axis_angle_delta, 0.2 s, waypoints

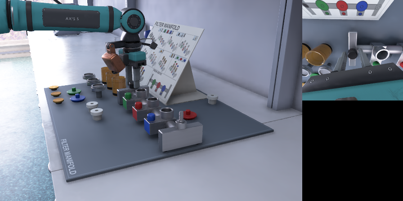R 882 -33 83, 0 0 -100, 26 -96 0, 36. Base. Camera 571 -1005 391, 34 87 -35, 93 -37 -2

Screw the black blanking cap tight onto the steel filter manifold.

position: 0.0 -0.1 0.1; rotation: 0.00 0.00 1.00 31.5
base: 0.0 0.0 0.0
